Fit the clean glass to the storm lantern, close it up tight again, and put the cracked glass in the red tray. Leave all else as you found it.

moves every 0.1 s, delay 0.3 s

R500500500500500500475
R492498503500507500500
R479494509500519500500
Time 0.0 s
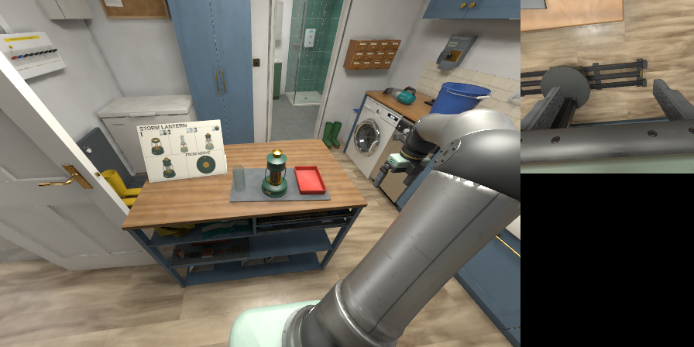C542 R623620366500600500599500511110e574539293

R466490514500529500500
R459489517500536500500
R456488518500540500500
R455487519500541500500
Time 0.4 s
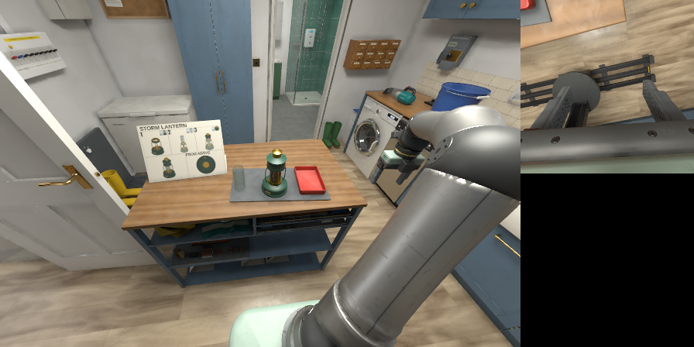C542 R617618368500600500600500491085e572538293

R455487519500541500500
R455488519500540500500
R455488519500540501500
R455488519500541501500
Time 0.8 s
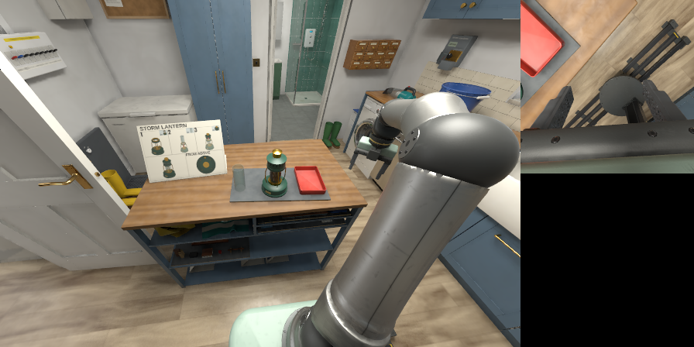C542 R597613377500600500576500435085e561535296

R455490520500541500500
R454493520500541500500
R454496519500542500500
R454499519500542500490e486504512
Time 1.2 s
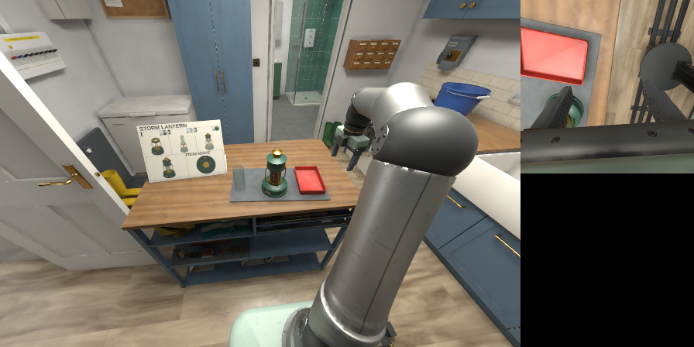C542 R577607385500600500524500403085e553534299

R454501520501542500500e486505513
R454502520501542500500
R453501519500542500500
R453501519500542501500
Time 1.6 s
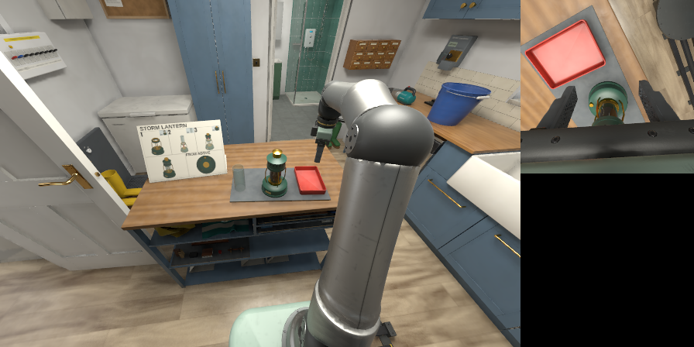C542 R556606393500600500460500408075e546536304

R460501517501536500500
R469501513500528500500
R474501511500524500500
R477502511500522500500e478509510
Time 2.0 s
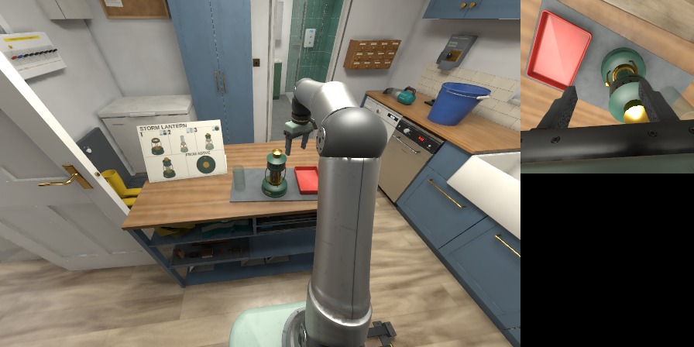C542 R535606402500600500413500450075e537539311

R481502508500518500500e464510508
R484501506500514500500e456512506
R487499505501511500500e460513505
R493498503501506500500e477508502
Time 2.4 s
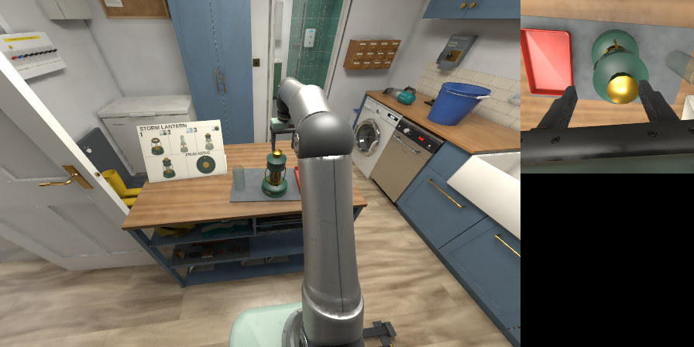C542 R524607407500600499401500484075e529543316

R499499501
hold
hold
R501510500500500500487
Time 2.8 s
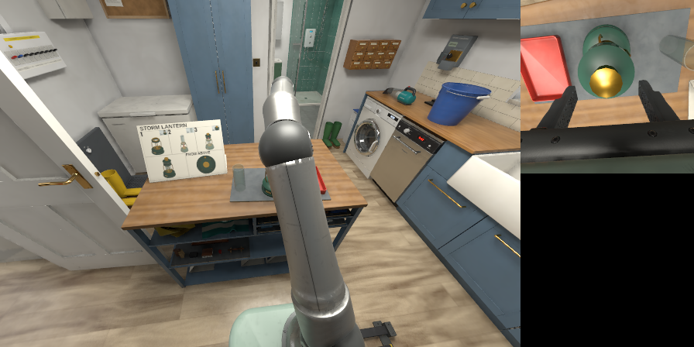C542 R519606408500600500400500498075e513548318

R501520500
R500522501
R500518501
R500510500
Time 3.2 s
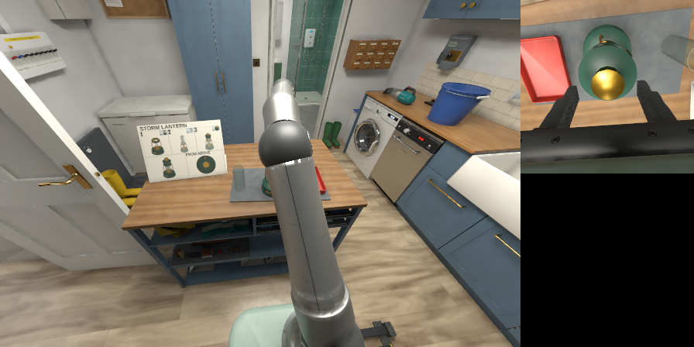C542 R520610409500600500400500498062e513548318

R500503500
hold
R500500500500500500471
hold
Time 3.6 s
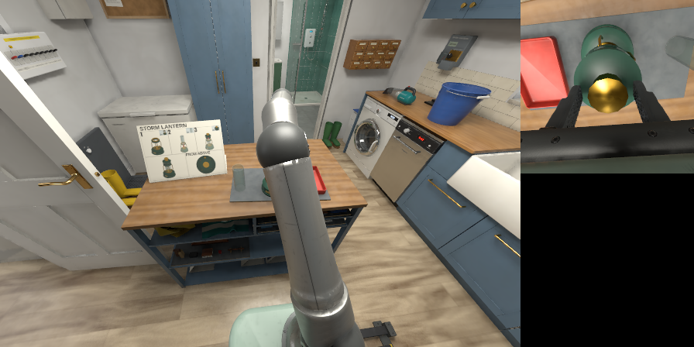C542 R519616409500600500400500498062e512549319

hold
hold
hold
hold
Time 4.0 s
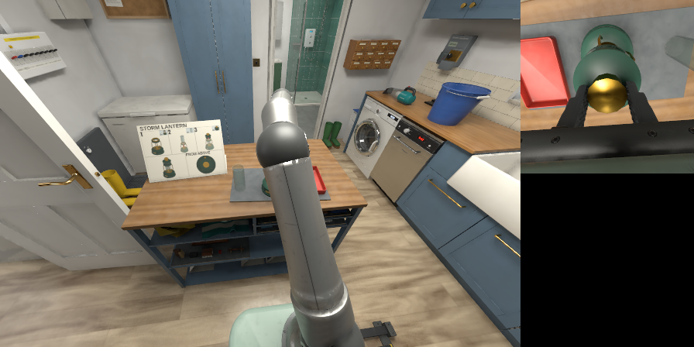C542 R519616409500600500400500498045e512549319

R501500500500484500500
R501500500500467500500
R501500500500456500500
R500500500500449500500
R500500500500446500500
R501500500500446500500
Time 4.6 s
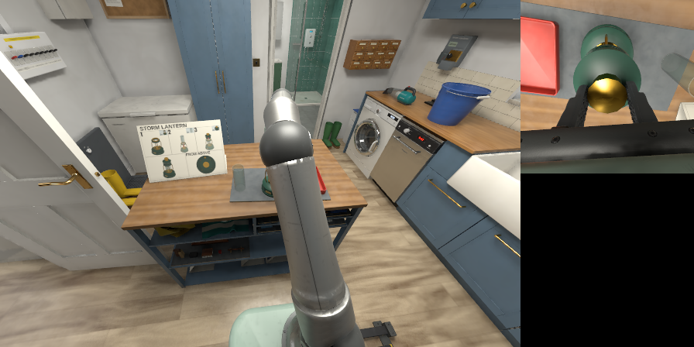C542 R519616409500600500406500465045e514549319

R501500500500447500500
R500500500500446500500
R500499500500446500500
R500499500500447500500
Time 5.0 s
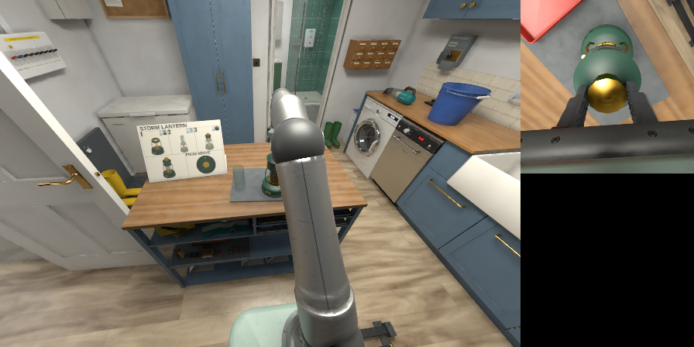C542 R519616409500600500462500407045e518547319

R500499500500447500500
R500499500500446500500
R500499500500446500500
R500499500500446500500
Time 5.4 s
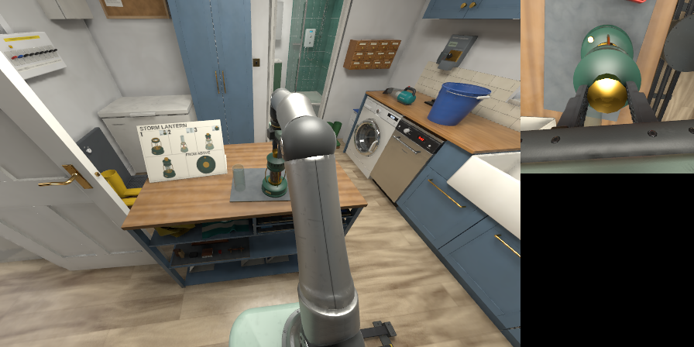C542 R519616409500600500543500410045e523546319

R501499500500446500500
R500499500499446500500
R500499500499447500500
R500499500500447500500
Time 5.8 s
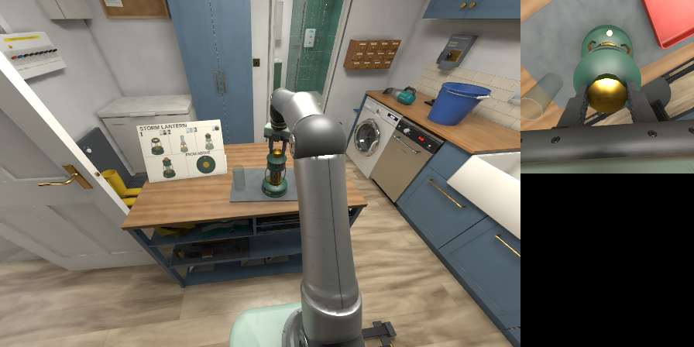C542 R519616409500600500596500472045e527546319

R501499500500446500500
R501499500500446500500
R500499500500446500500
R500499500500446500500
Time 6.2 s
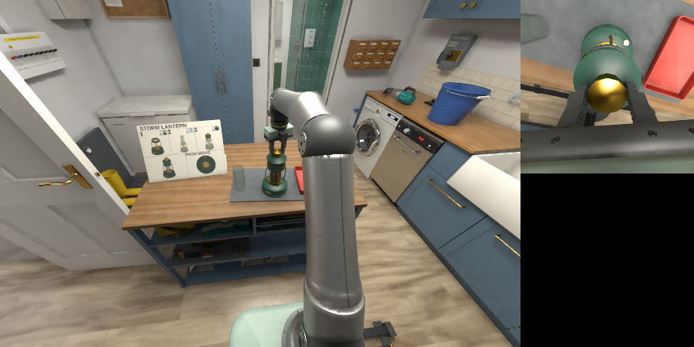C542 R519616409500600500585500552045e532546320

R500499500500447500500
R501499500500447500500
R501499500500446500500
R500499500499446500500
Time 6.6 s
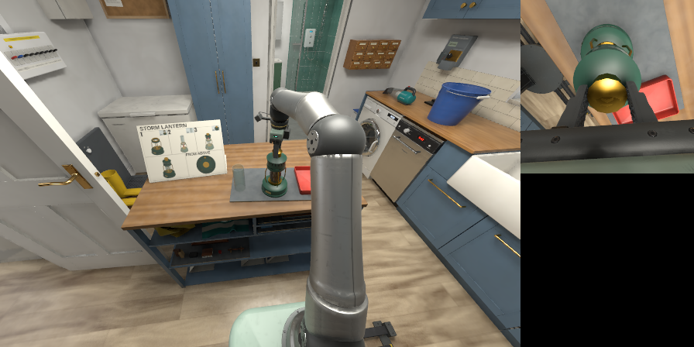C542 R519615409500600500518500598045e536546320

R500499500499446500500
R501499500499446500500
R501499500500447500500
R500499500500448500500
